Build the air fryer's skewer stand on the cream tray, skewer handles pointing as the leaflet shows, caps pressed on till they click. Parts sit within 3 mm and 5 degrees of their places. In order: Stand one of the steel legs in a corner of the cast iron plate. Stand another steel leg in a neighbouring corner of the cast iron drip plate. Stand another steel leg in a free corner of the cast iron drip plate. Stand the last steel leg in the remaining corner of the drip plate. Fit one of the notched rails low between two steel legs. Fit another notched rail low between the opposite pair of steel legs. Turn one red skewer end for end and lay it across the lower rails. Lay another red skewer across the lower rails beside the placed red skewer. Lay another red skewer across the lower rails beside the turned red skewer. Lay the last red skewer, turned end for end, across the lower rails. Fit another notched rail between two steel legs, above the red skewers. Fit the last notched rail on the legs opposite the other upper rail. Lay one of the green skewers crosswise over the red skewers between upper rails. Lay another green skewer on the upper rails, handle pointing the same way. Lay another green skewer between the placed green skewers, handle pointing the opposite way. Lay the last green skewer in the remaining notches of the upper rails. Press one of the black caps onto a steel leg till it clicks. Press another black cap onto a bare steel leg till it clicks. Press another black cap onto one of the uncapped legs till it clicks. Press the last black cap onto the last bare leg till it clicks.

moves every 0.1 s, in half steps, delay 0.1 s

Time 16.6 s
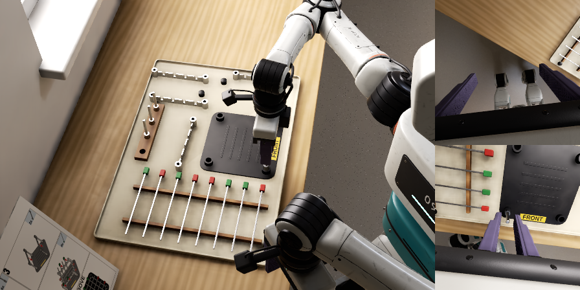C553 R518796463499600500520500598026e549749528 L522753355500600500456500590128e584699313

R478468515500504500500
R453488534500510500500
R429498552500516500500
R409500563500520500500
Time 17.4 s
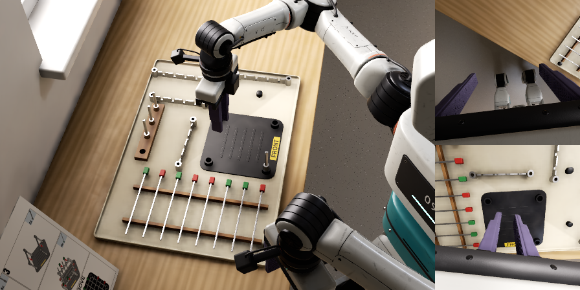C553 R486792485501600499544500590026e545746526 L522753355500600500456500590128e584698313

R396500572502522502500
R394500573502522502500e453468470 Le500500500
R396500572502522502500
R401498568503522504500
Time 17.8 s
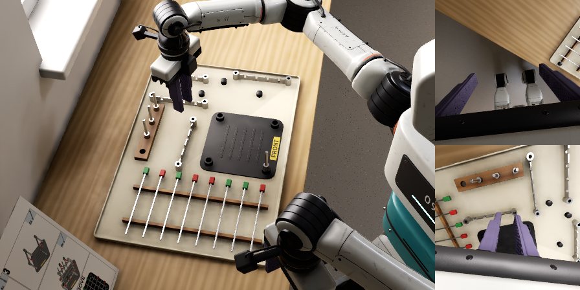C553 R463792501501600498558500581026e534739519 L522753355500600500456500590128e584698313

R418506556504518502500
R440508541504512502500
R465508524501508504500
R485504510
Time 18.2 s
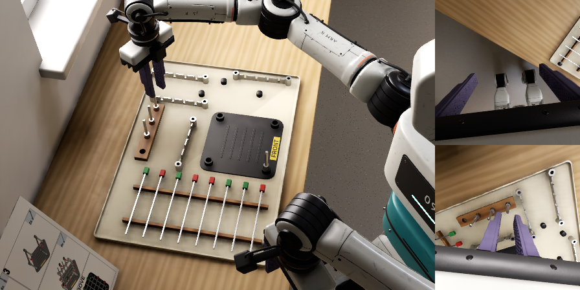C553 R450793511501600499566501575026e525735509 L522753355500600500456500590128e584698313

hold
hold
R498500500502500500500
hold
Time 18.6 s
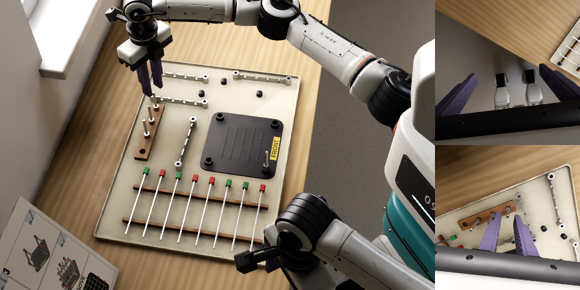C553 R450793511500600500566500575026e525735509 L522753355500600500456500590128e584698313

R500502500
hold
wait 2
R500500502
hold
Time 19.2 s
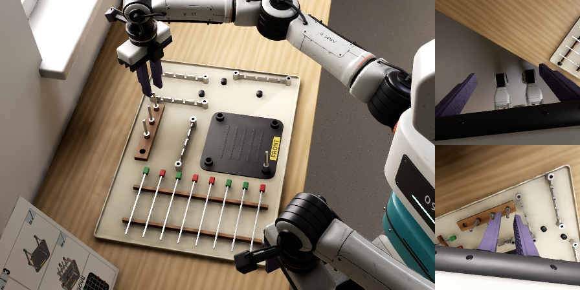C553 R450794511500600500566500575026e525735509 L522753355500600500456500590128e584698313

hold
hold
R502514498
R502530498
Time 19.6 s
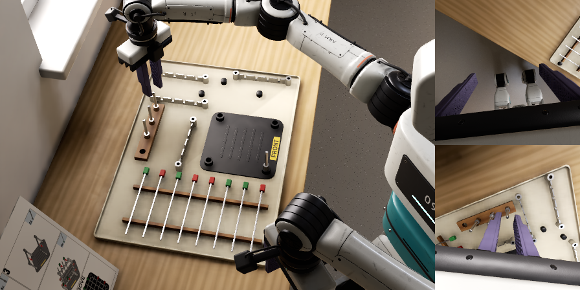C553 R450796511500600500566500575026e525735510 L522753355500600500456500590128e584698313

R500542500
R500544500
R500536500
R500524500
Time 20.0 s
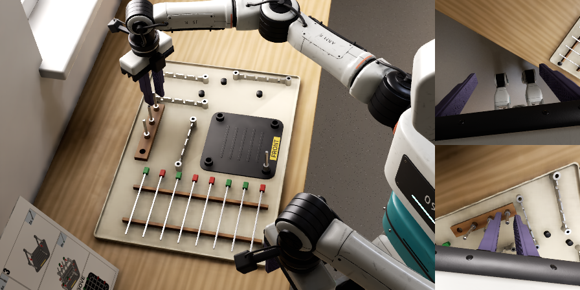C553 R450804511500600500566500575026e525738511 L522753355500600500456500590128e584698313

R500512500
hold
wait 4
R500498500
hold
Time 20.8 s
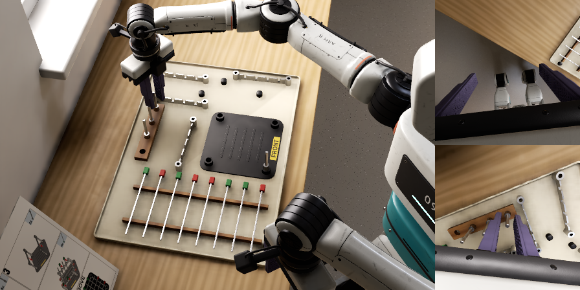C553 R450805511500600500566500575026e525739511 L522753355500600500456500590128e584698313

hold
hold
R498500500500500500474
hold
hold
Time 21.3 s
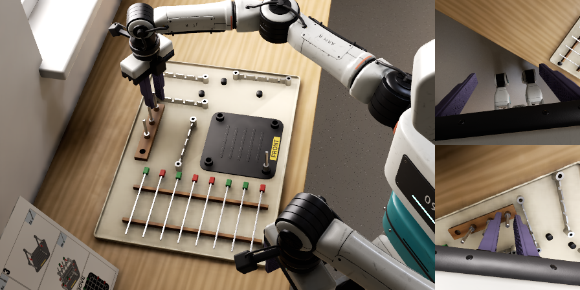C553 R450805511500600500566500575026e525739511 L522753355500600500456500590128e584698313

hold
hold
hold
hold
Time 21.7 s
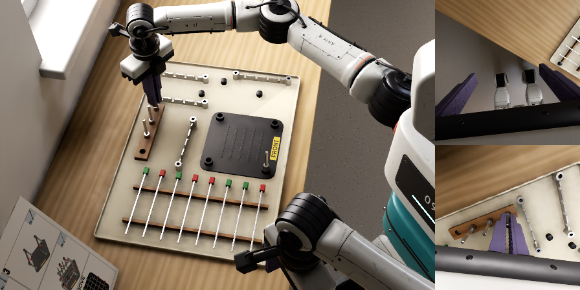C553 R450805511500600500566500575006e525739511 L522753355500600500456500590128e584698313

hold
R500492500
R500478500
R502460500
R504444499
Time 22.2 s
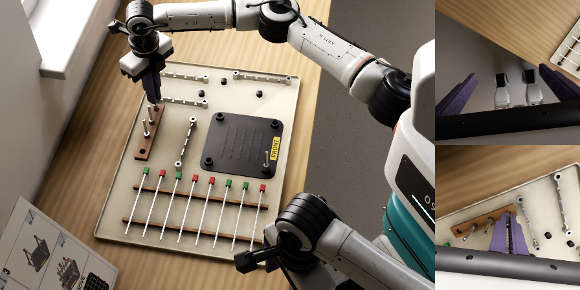C553 R450800511500600500566500575006e525737511 L522754355500600500456500590128e584698313

R517446496500508500500
R537464493500524498500
R568484488500542498500
R595494484500556500500
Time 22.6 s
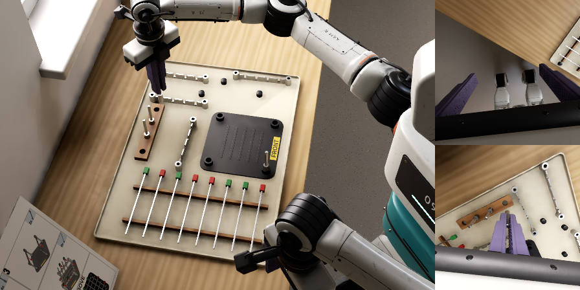C553 R461792509499600501582500557006e532738517 L522754355500600500456500590128e584698313

R611498480498566500500
R620500479496572498500
R620502479497572496500e576556536
R620502477499572496500e571556527
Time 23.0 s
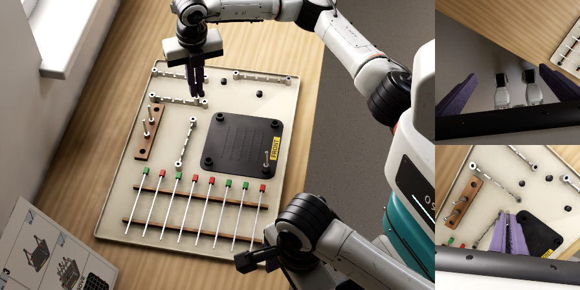C553 R483792505498600500599501514006e551750529 L522753355500600500456500590128e584699313

R618502476499572496500e576540524
R620502479499570496500e584518523
R618500478499570496500e590500521
R614500478498568498500e593490516
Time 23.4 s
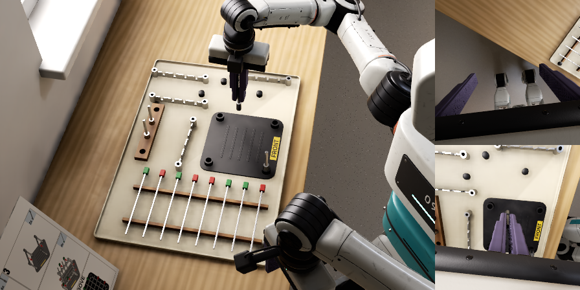C553 R509792500499600501592502461006e569755533 L522754355500600500456500590128e584699313

R595500482498556498500e585484511
R566500488496540498500e562480504
R535504492497522496500e538480503
R515514496499508496500e524482503
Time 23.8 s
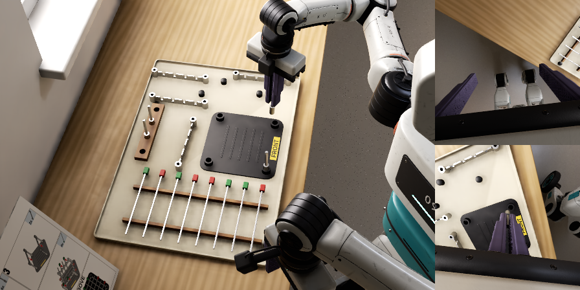C553 R524792497500600500575500434006e584752535 L522753355500600500456500590128e584698313

R504516499e514488502
R500508500500500500500
hold
hold
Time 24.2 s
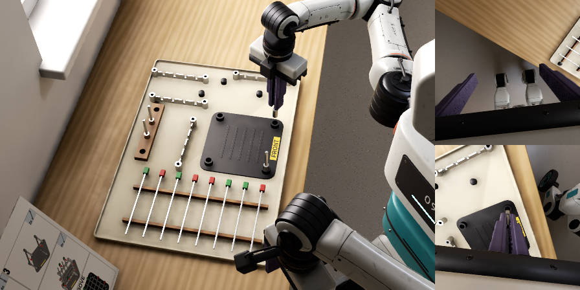C553 R525794497500600500575500434006e585750535 L522753355500600500456500590128e584699313

R500510500
R500520500e510488499
R500524500e512484499
R500524500e512486499
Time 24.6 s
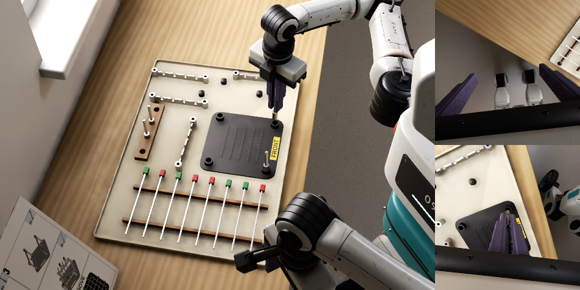C553 R525798497500600500575500434006e587748535 L522753355500600500456500590128e584698313

R500522500
R500520500
R500520500
R500518500
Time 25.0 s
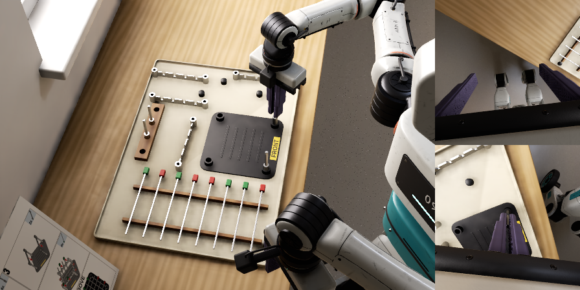C553 R525803497500600500575500434006e588747534 L522753355500600500456500590128e584698313

R500510500
hold
hold
R500500500500500500520
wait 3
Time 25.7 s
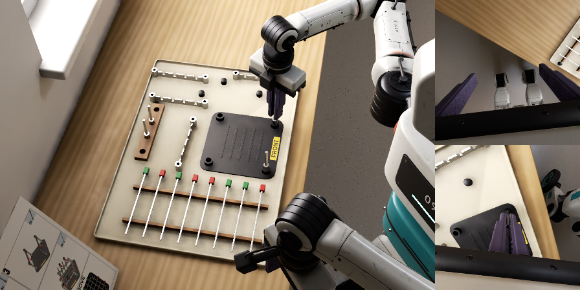C553 R525804497500600500575500434011e589747534 L522753355500600500456500590128e584698313

hold
hold
R500486500
R500460500e494486501
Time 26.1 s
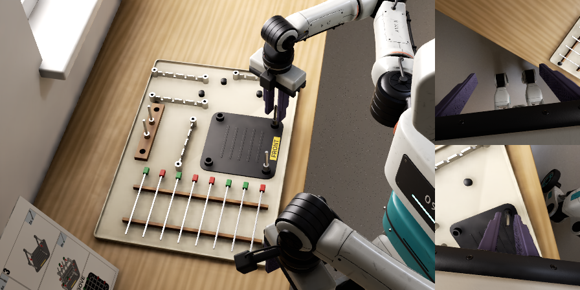C553 R525803497500600500575500434026e589747534 L522753355500600500456500590128e584698313

R498442500e492466501 Le500500498
R492440499e490458501
R472456497e468454498
R440480493e441470501
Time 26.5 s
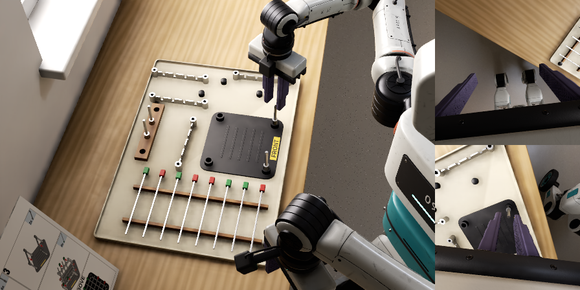C553 R520790496500600500575500434026e585739534 L523753355500600500456500590128e584699313

R408496491e406492496
R384502490e384512490
R373502486
R369500486
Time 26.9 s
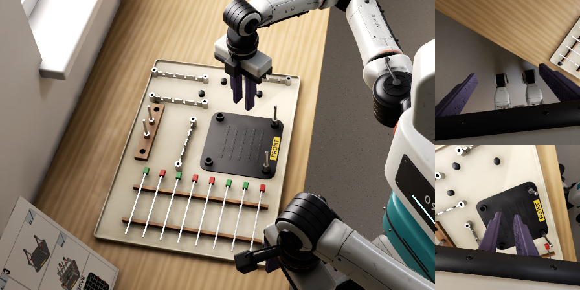C553 R498790494501600499575499434026e561740532 L522754355500600500456500590128e584699313

R369500488
R369502488
R369500486
R367498485501500504500e397516423
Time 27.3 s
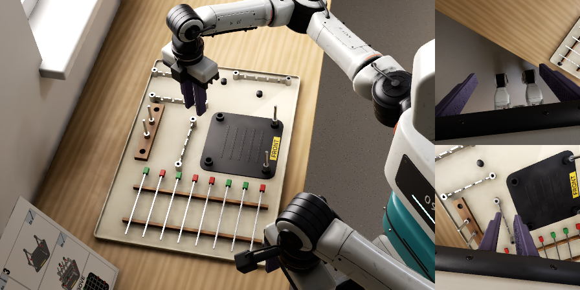C553 R466791490502600499575498434026e535746519 L522753355500600500456500590128e584699313

R376500489e409500418
R394498491
R426510495
R460530499
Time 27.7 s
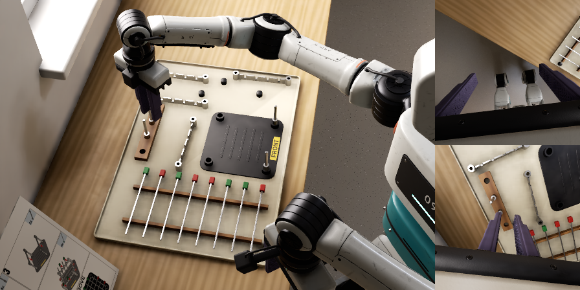C553 R447793488501600499575498434026e518746502 L522754354500600500456500590128e584698313

R483548504
R494558503
R498552502
R500532500
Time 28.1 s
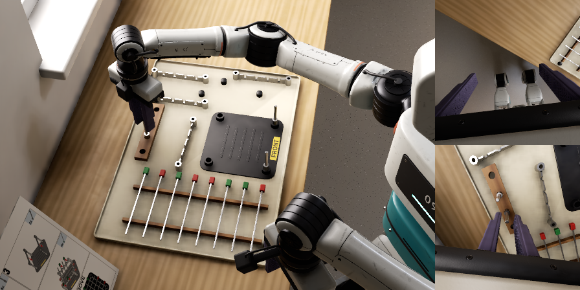C553 R446803489500600500575500434026e518749502 L522753355500600500456500590128e584698313

R500514502
hold
R500502500
hold
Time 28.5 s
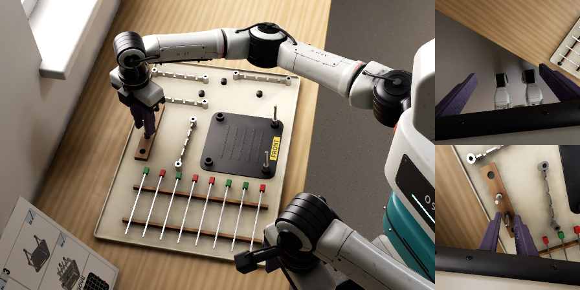C553 R446805489500600500575500434026e518750503 L522753355500600500456500590128e584698313

hold
R500498500500500500474
hold
hold
hold
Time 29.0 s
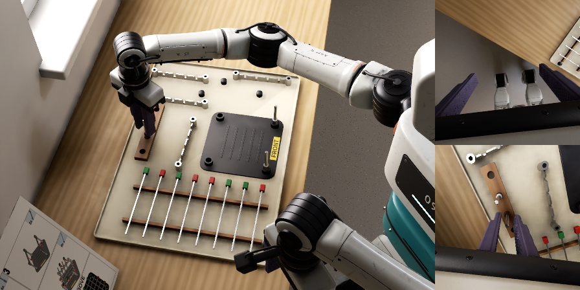C553 R446805489500600500575500434026e518750503 L522753355500600500456500590128e584698313

hold
hold
R500492500
R500478500
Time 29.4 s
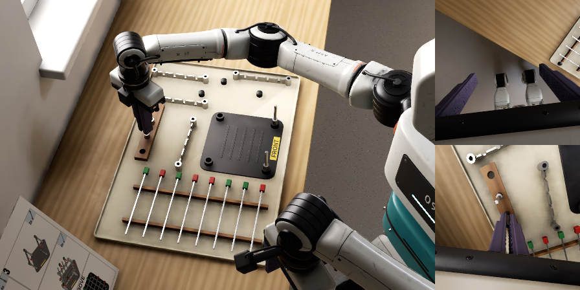C553 R446804489500600500575500434006e518750503 L522753355500600500456500590128e584698313

R500460500
R502444498
R517448492
R541466479
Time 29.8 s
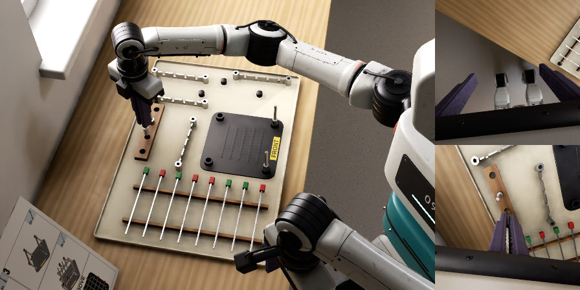C553 R446795488500600500575500434006e518747503 L522753355500600500456500590128e584698313

R569484464
R597494452
R616498446
R620500442
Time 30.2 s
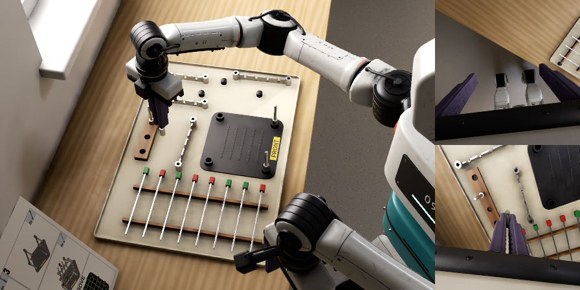C553 R463792480498600501575502434006e529747515 L522754355500600500456500590128e584699313

R605502449
R573502463
R543506479
R517514490
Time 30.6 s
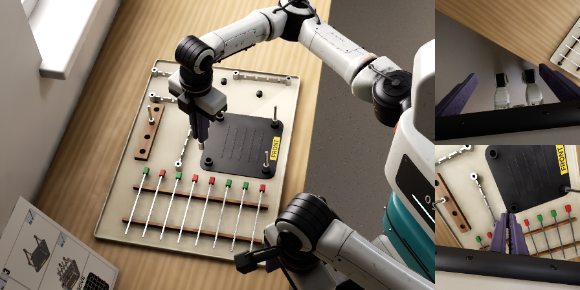C553 R482792470499600500575501434006e535746520 L523753355500600500456500590128e584699313

R504516497
hold
hold
hold
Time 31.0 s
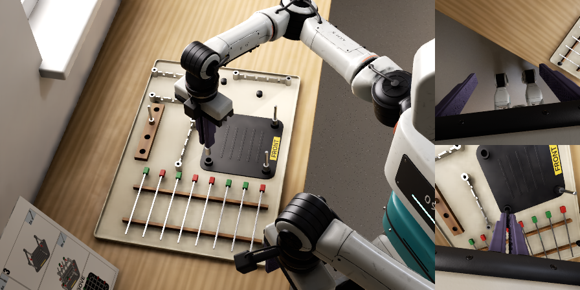C553 R484794470500600500575500434006e536746520 L522753355500600500456500590128e584698313

R500510502
R498520502
R500524500
R500524500
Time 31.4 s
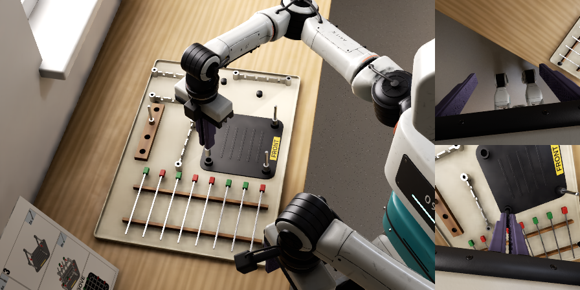C553 R483797470500600500575500434006e536746521 L522753355500600500456500590128e584698313

R500524500
R500522498
R500520500
R500518500
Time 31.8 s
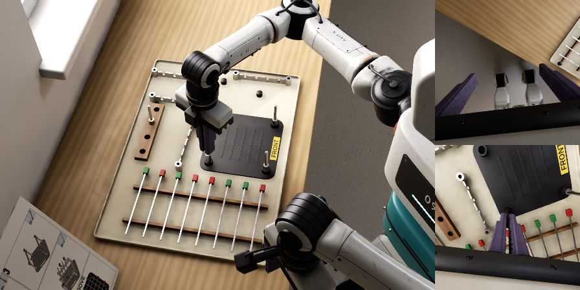C553 R484802470500600500575500434006e537747521 L522753355500600500456500590128e584698313

hold
R500502500
hold
hold
R500502500500500500520
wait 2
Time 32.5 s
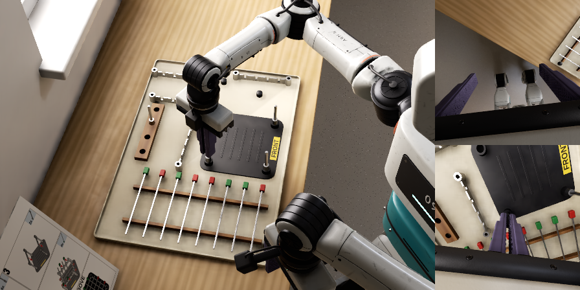C553 R484804470500600500575500434006e537747521 L522753355500600500456500590128e584698313

hold
hold
hold
R500492500
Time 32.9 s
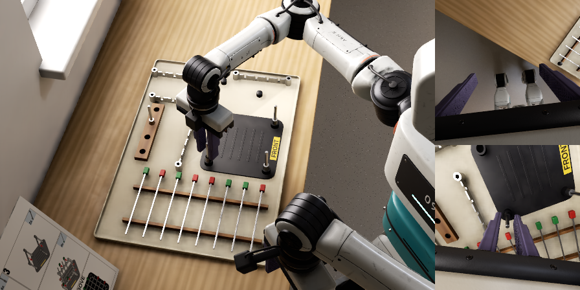C553 R484804470500600500575500434026e537747521 L522753355500600500456500590128e584698313

R500478500
R498458500
R498442502
R489446511500504500500
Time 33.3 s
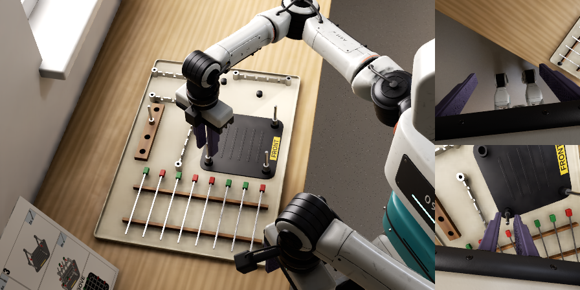C553 R483796470500600500575500434026e536746521 L522753355500600500456500590128e584698313

R471462525500512500500
R446480544500522498500
R424492561500530498500
R410500573502536500500
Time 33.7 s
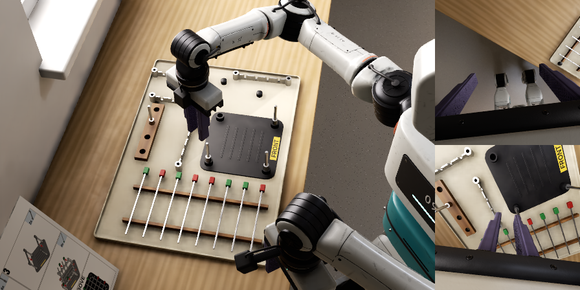C553 R475790477501600499566499425026e532747517 L522753355500600500456500590128e584698313

R408502577502540502500
R410502575502538502500e458496463
R415500570502534502500e455488454
R433512554504526502500
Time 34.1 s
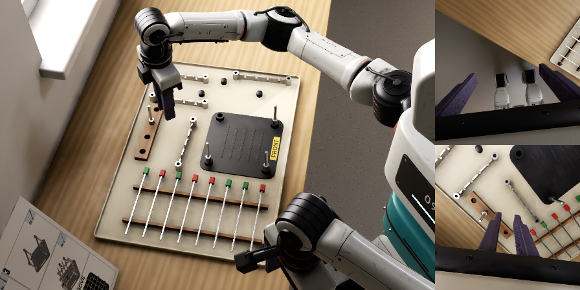C553 R455790493501600499542498409026e523746508 L522754355500600500456500590128e584699313

R460536533504516502500
R480554518504508502500
R493562507
R498552502
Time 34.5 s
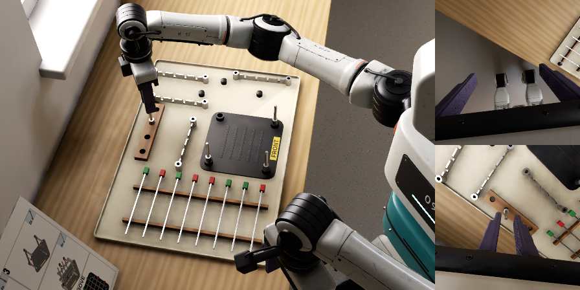C553 R448799500501600500532499405026e520749505 L522753355500600500456500590128e584698313

R500532502
R500514500500500502500
hold
hold
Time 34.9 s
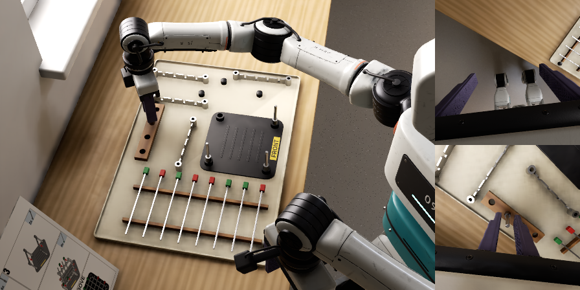C553 R448805500500600500532500405026e521750507 L522753355500600500456500590128e584698313

R500500500
hold
R500500500500500500474
hold
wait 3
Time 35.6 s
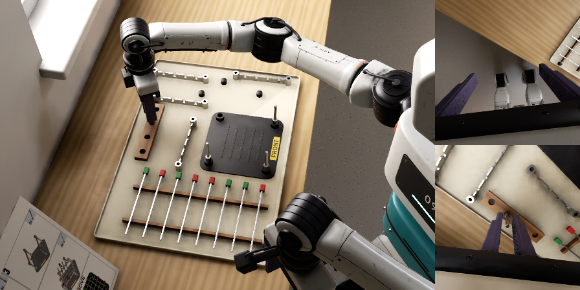C553 R448805500500600500532500405006e521750507 L522753355500600500456500590128e584698313

hold
R500486500
R500460500
R502442500
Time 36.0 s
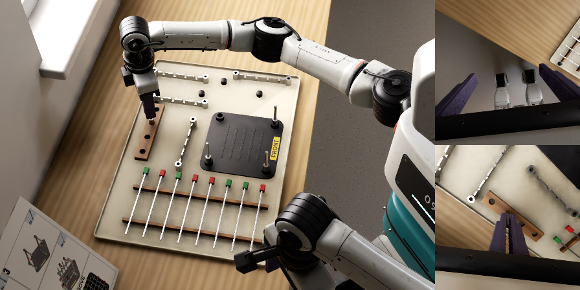C553 R448801500500600500532500405006e521749506 L522754355500600500456500590128e584698313

R506436501
R528452503
R560478505
R591496511
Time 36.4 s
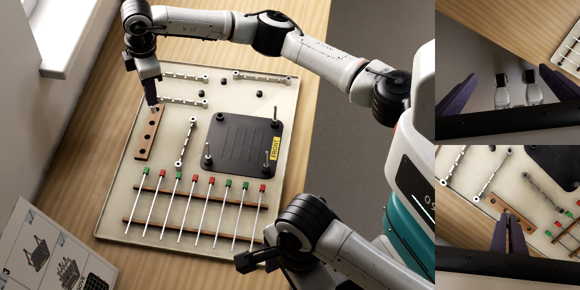C553 R454791500499600501532501405006e525747511 L522754355500600500456500590128e584698313

R613500512
R626500512
R626500512
R606504509e595476544
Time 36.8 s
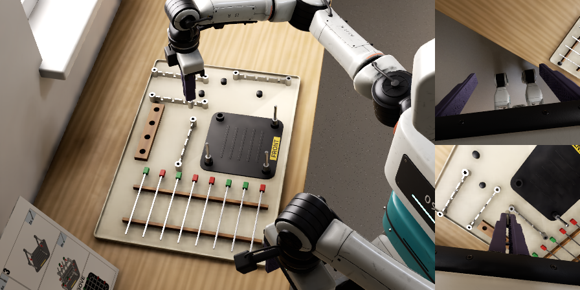C553 R480791503499600501532502405006e549742528 L522753355500600500456500590128e584698313

R574506505
R542512501
R516518500
R504516500
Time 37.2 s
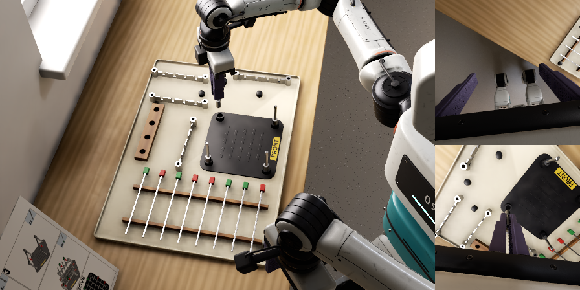C553 R490793504500600500532500405006e559740531 L523753355500600500456500590128e584699313

R500508502
R500502500
hold
hold
R500510502
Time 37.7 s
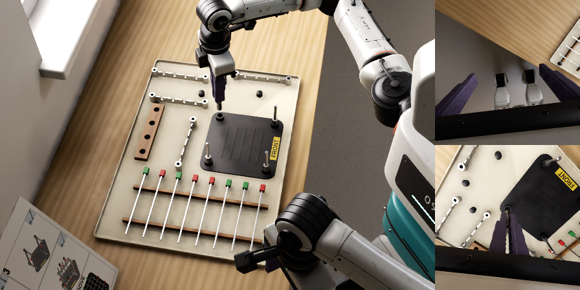C553 R490795504500600500532500405006e559739531 L522753355500600500456500590128e584699313

R500518500
R500522500500502500500
R500524500
R502524500
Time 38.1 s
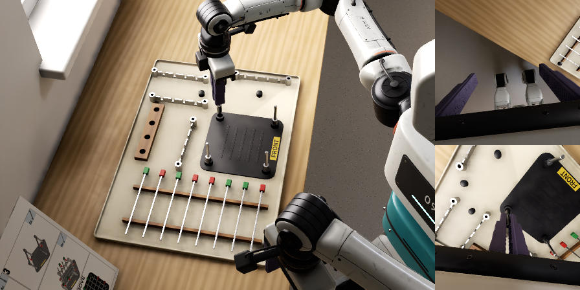C553 R490799504500600500531500405006e560739532 L522753355500600500456500590128e584699313

R500522500
R500520500
R500516500
R500508500
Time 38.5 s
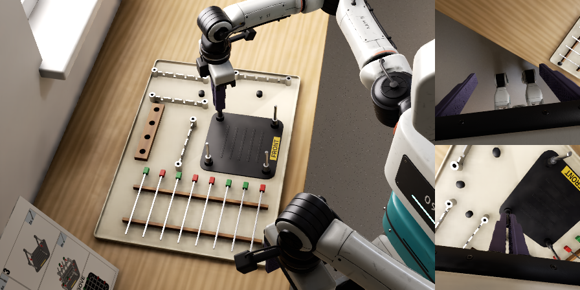C553 R491803504500600500531500405006e560739532 L522753355500600500456500590128e584699313

R500502500
hold
hold
R500500500500500500514
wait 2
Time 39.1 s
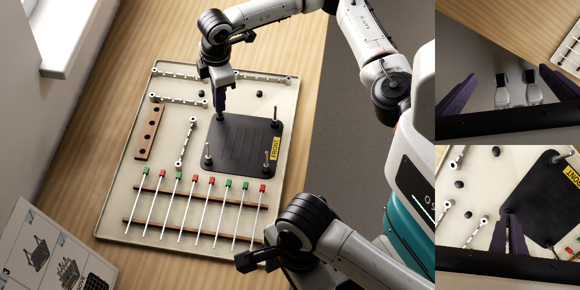C553 R490804504500600500531500405014e560739532 L522753355500600500456500590128e584699313

hold
hold
hold
R500486500
R500460500
